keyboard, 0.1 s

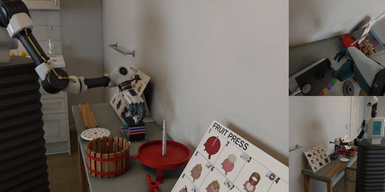R -32 476 1301, -1 100 -1, 71 0 -70, 40, tips 14 19 124, 24 74 125, 6 74 125, -10 40 63, -22 40 56. Base. Camera 596, 0 27 96, 100 -1 0

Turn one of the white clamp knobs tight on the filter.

> q12 ring 0 0 1 little 0 0 1
